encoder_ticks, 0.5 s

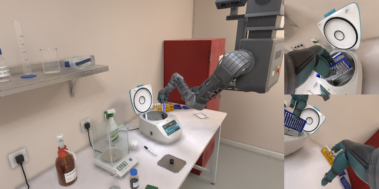R joints -2 40 -25 117 1 -43 40, 519 -209 246, 37 7 -93, 91 16 38, 96, tips 15 -12 123, 24 106 124, 6 106 125, -10 40 66. L joints 36 -1 -37 76 -18 -99 76, 614 84 266, 1 1 -100, -69 -72 -2, 13, tips 15 -30 125, 24 -58 126, 6 -59 125, -10 -43 56. Torso joints 669. Base. Camera -290 1218 798, 68 -67 -31, -71 -70 -3
2022,2499,1763,3383,2062,1556,2498,96,15,-12,123,24,106,124,6,106,125,-10,40,66,2453,2033,1624,2916,1846,925,2916,13,15,-30,125,24,-58,126,6,-59,125,-10,-43,56,669,0,0,2048

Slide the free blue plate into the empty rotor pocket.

2023,2499,1763,3384,2063,1555,2498,96,15,-12,123,24,105,124,6,107,125,-10,40,66,2453,2033,1623,2909,1847,931,2918,0,17,-53,117,22,-46,121,5,-49,121,-10,-43,56,669,0,0,2048
